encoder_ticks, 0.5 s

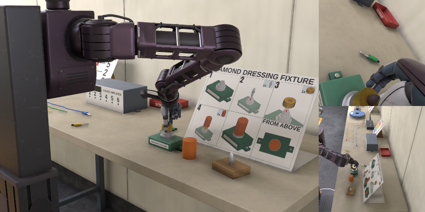R joints 91 42 -126 126 -154 47 -100, 416 -64 921, -1 0 -100, 82 57 0, 44, tips 13 11 104, 20 68 106, 6 67 105, -8 35 54, -18 33 48. Torso joints 734. Base. Camera -509 -935 1322, 69 68 -25, 70 -71 0
3082,2528,618,3484,298,2582,912,44,13,11,104,20,68,106,6,67,105,-8,35,54,-18,33,48,734,0,0,2048

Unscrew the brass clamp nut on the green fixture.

3127,2281,566,3479,478,2993,1600,44,13,11,104,20,68,106,6,68,105,-8,34,56,-17,32,50,734,0,0,2048
